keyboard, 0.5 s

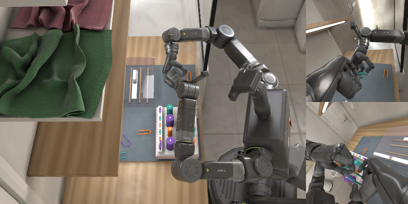R 84 1310 982, 61 34 -72, -79 34 -51, 22, tips 17 21 107, 17 73 108, 6 44 69, -10 42 60, -22 40 55. L 75 1291 971, 11 91 40, 60 26 -75, 0, tips 18 -37 106, 19 -53 108, 7 -45 63, -10 -43 56, -22 -41 51. Base. Camera 2328, -3 83 55, 100 3 0

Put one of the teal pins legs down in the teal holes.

R> a24 r13 w28 middle 0 0 3 ring 0 0 1 little 0 -1 1
